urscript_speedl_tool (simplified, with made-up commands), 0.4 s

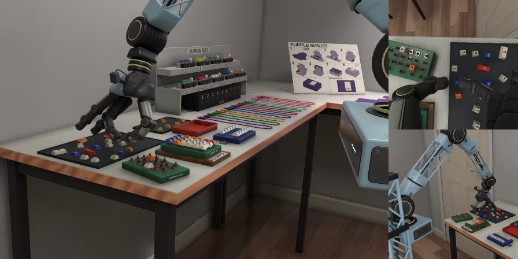R -170 296 1064, -17 93 -34, -86 2 51, 17, tips 0 -21 158, 30 125 157, 0 19 160, -30 125 157. Camera 340, 1 24 97, 100 -4 0

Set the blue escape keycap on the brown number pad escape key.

speedl(in_tool([-0.024, 0.028, 0.037, -0.10, 0.01, 0.28]), a=5)
rq_move(227)
set_thumb([0.000, 0.000, 0.000])
set_index([0.000, 0.000, 0.000])
set_middle([0.000, 0.000, 0.000])
set_ring([0.000, 0.000, 0.000])
